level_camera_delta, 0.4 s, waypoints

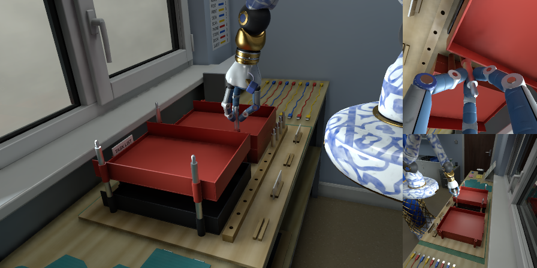R 69 327 796, -19 98 7, -89 -20 41, 8, tips 0 -12 145, 12 6 146, -10 5 146. Base. Camera 519, -4 42 90, 100 8 0

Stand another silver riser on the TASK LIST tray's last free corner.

R500506500500500500492t500512494i482489488m517492489 B500500500
